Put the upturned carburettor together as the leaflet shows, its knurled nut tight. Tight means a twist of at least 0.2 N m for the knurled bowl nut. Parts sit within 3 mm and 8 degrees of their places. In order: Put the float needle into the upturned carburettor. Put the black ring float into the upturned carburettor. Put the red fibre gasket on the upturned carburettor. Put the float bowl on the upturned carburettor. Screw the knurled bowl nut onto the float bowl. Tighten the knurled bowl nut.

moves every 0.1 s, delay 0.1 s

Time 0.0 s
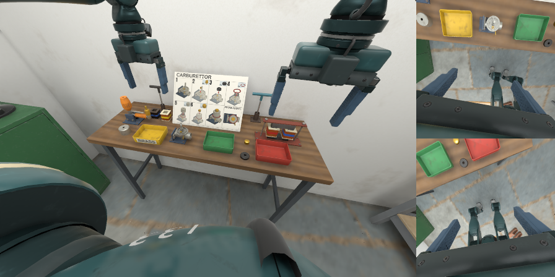C542 R549543313500600499595499468110e604500263 L452546357500600500595500468110e406493298

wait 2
L499499500500499500500
L496498500501498499500
L493497500501496498500
L491496500501495498500
L489495500502493498500e493499491
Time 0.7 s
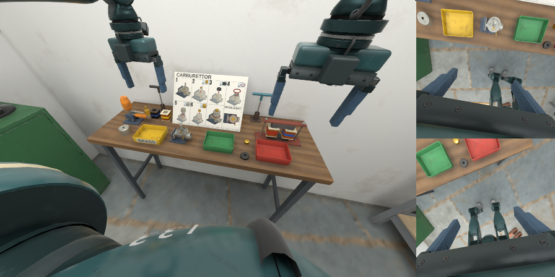C542 R549543313500600499595499468110e604500263 L450545356502600501596499473110e404493296

L487495500502492497500e491498489
L486493499502491496500e488501488
L484493499502489495500e487503487
L482494498502488494500e485505485
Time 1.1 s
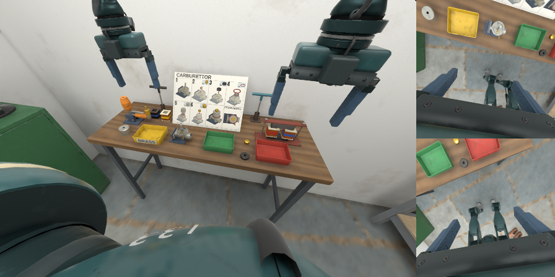C542 R549543313500600499595500468110e604500263 L445543356506600504598495483110e400493292

L482494498502488493500e484506484
L482495497502487493500e483507484
L482496497501486492500e482510484
L482497497501486490500e482512483
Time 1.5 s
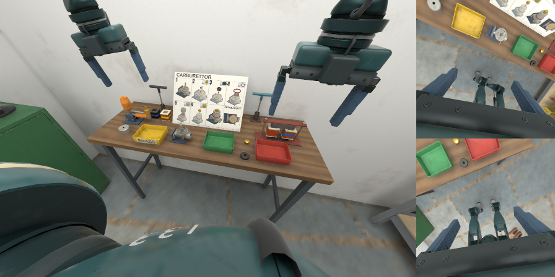C542 R549543313500600499595500468110e604500263 L437541355515599509599485502110e393496285

L483499496501486489500e482515483
L486500496500485488500e482517484
L489501496499486488500e484519486
L492503496499487487500e484522488
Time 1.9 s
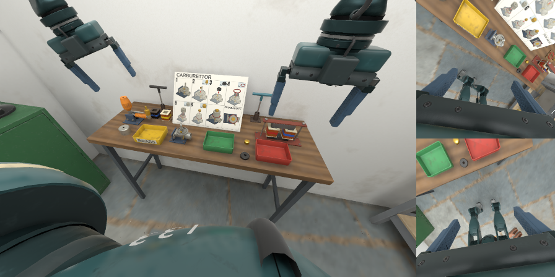C542 R549543313500600499595500468110e604500263 L430540353529595515592468523110e385503277

L495504497498487485500e485525490
L499506497497490485500
L504510496496494486500
L509513495496497487500e491529501
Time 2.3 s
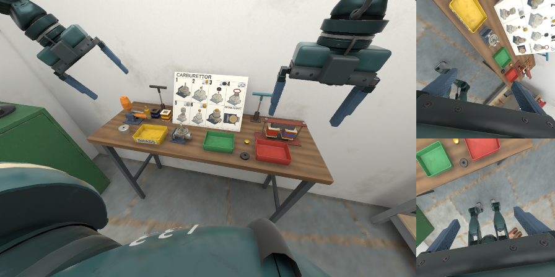C542 R549543313500600499595500468110e604500263 L428542352548586520575449541110e377517273

L514515494496501488500e493533506
L520515494496504489500e496533510
L526514494496507490500e499531514
L530511494496509492500e503527519
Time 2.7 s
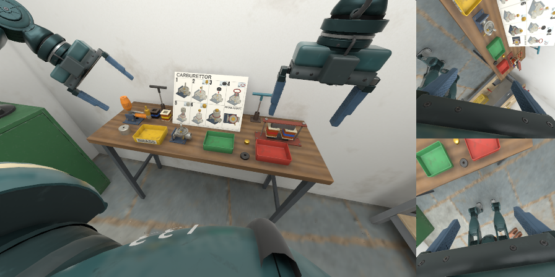C542 R549543313500600499595500468110e604500263 L434548350561578515567439544110e375528274

L533509493497510494500e506525521
L535507493498511495500e508523522
Re500498500 L535505493499512496500e510517524
Re499499500 L532504493500513499500e512510524
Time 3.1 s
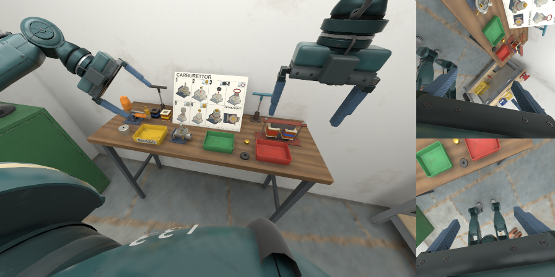C542 R549544313500600499595500468110e604501263 L450553347571571500566434535110e378541286

L530503494502514502500e513506526
L523503497503514504500e513501524
Re499500500 L517504498504513506500e513496521
Re499501500 L515502499505513507500e514492520
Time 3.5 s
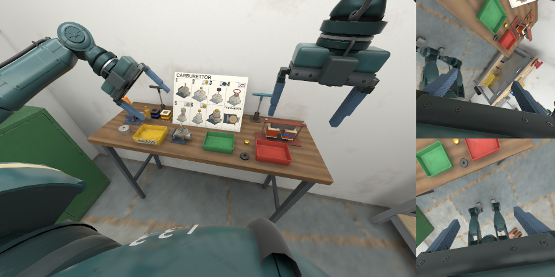C542 R549544313500600499595499468110e604500263 L462555345566574487575436519110e384541297

L513501499506512508500e514490518
Re501502501 L511500499506511509500e513487516
L509499500506511510500e514484515
L507497501506510511500e514484514
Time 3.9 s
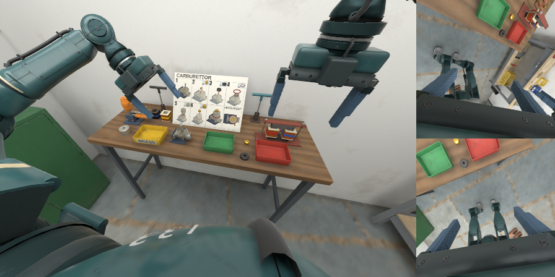C542 R549544313500600499595499468110e605501263 L467555344555582483583444501110e389538302

L505496502506509511500e513480511
L502496502506508511500e511480508
L500495502506507511500e510481506
L498494503506506511500e510479504
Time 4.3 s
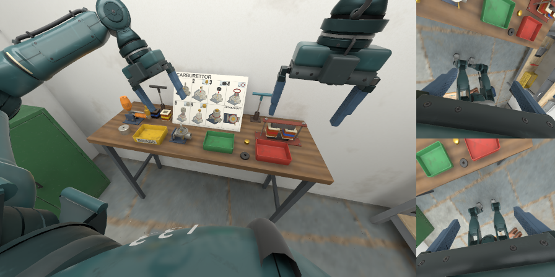C542 R549543313500600499595499468110e604500263 L469553345535592485591462482110e396527308

L497492504506505511500e509479502
L496491503506504510500e508480501
L495492503505503509500e507482500
L494492503504503509500e507483499
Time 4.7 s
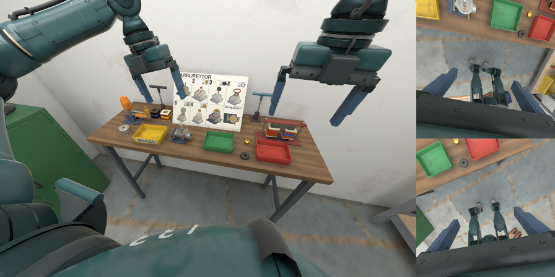C542 R549543313500600499595499468110e604501263 L467549346519598491594479473110e399518309

L493492503504502509500e506483498
L494492503504501507500e505485497
L494493502504501506500e504488497
L495493502503501505500e504490498
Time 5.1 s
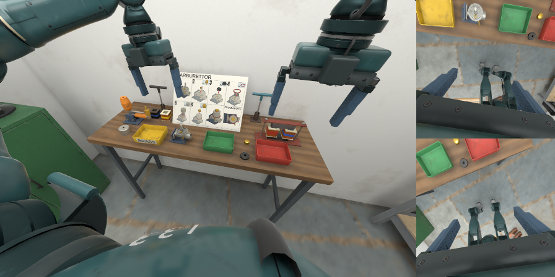C542 R549543313500600499595499468110e604501263 L465546348508600496595491470110e401513308

L496494502502501504500e503491498
L496496502502501504500e502493498
L497498501e502495499
L499499500
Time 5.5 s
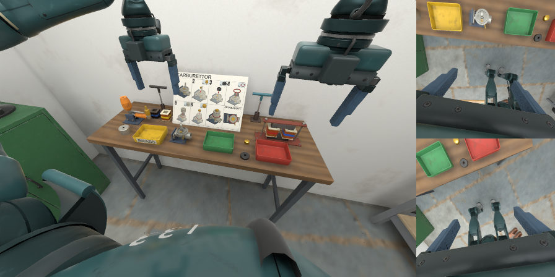C542 R549543313500600499595499468110e604500263 L463543349500600500595500468110e403508307

hold
hold
B501500501
B509498505
B521495512
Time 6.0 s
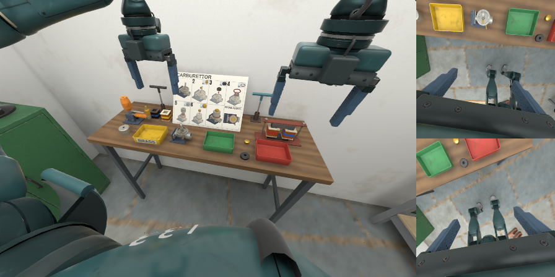C542 R549543313500600499595499468110e604501263 L463543349500600500595500468110e403508307

B533492520
B544490527
B552489532
B557488535
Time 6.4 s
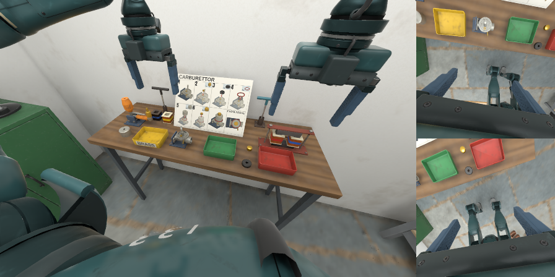C542 R549543313500600499595500468110e604501263 L463543349501600500595500468110e403508307

B560487537
B560487537
B556488534
B550489531
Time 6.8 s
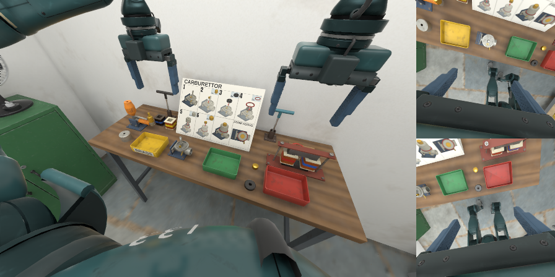C542 R549543313500600499595500468110e604500263 L463543349500600500595499468110e402508307

B541491526
B531493520
B519496511
hold
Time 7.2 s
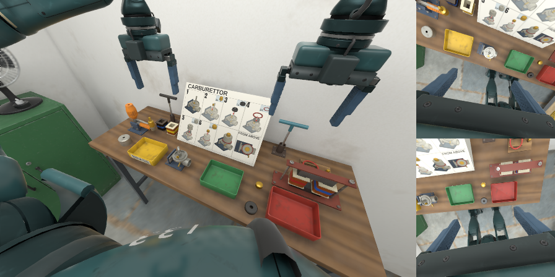C542 R549543313500600499595499468110e604500263 L463543348500600500595499468110e402508307

hold
hold
hold
hold
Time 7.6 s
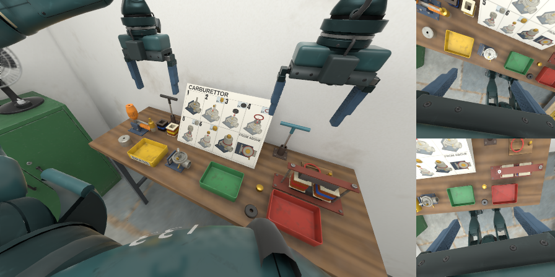C542 R549543313500600499595499468110e605501263 L463543349501600500595499468110e403508307

hold
hold
R515512504500503500460 L513511490500507500460
R531525508500506500460 L527524481500514500460
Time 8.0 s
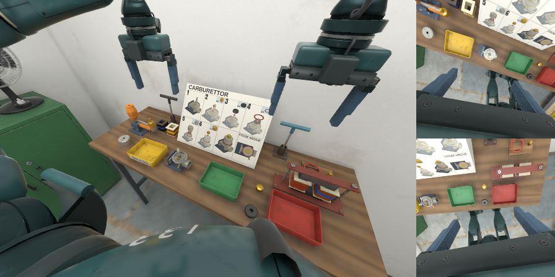C542 R549544313500600499594499467110e606502263 L463544348501600500594499467110e403509308

R542534510500507500460 L537531476500519500460
R546537511500508500460 L539533473500521500467e516501512
R547538512500509500460 L539535471500521500500e520499513
R547537512500509500460 L540535471500521500500e523500515
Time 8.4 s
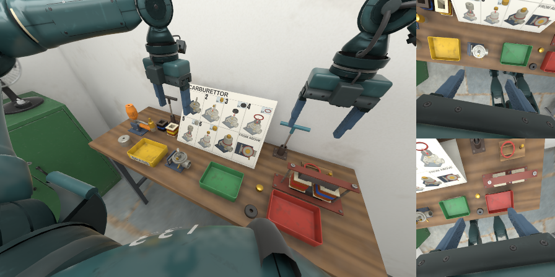C542 R568559318500600499590500456078e615512258 L479558337500600500581500441074e410509313

R548538512500509499460 L540535472500522500500e529502517
R548538512500509499466 L540534472500522500500e533504518
R547538512501508500500 L540535472499521499500e538506518
R547538511501508500500 L540535472499521499500e542507517
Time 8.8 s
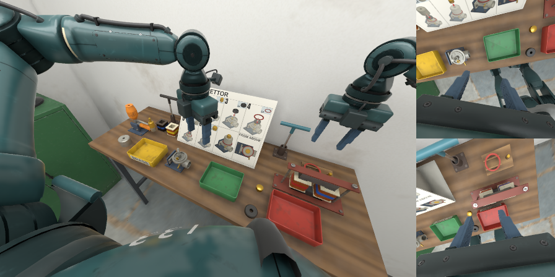C542 R586573323500600499584499446047e620518256 L495571326499600500560501420064e420510319

R547538511500509500500 L539534472500521499500e545508514
R546538512500509499500 L540535472500522499500
R545540512501509499500 L540536473500522500500
R543540511501508499500 L539535474501521500500
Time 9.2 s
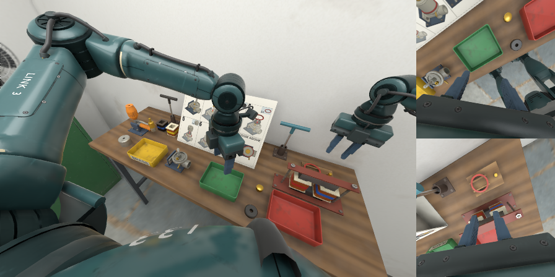C542 R609593330500600499575500434031e623530256 L515589312500600499527500404064e447516327

R538539509500508500500 L538537473500521499500
R530536508500507500500 L537538474500521499500e550521498
R517529506501504499500 L531537479500519499500
R506521503501502499500 L525534483500516499500
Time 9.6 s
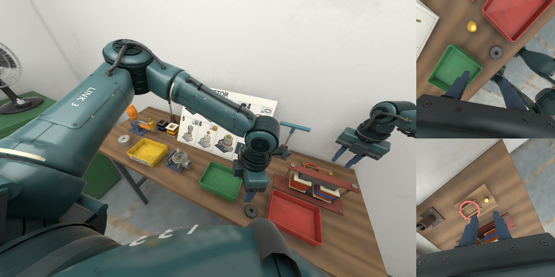C542 R625610334500600499567500426031e621539260 L532606301500600500494500400064e468526327

R500510501 L514527490500511499500
R499503501 L506520497501505500500
L501511500501502500500
hold
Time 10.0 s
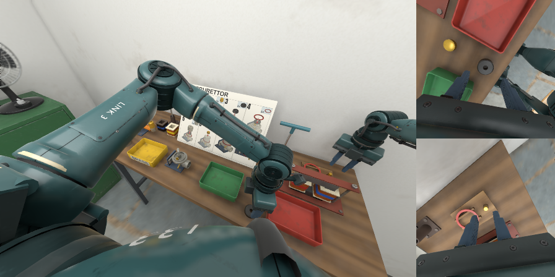C542 R626614334500600500566500425031e620540261 L537616297500600500481500402064e474531326

L500500501
hold
R500501500 L500502500
R499509499 L501511500
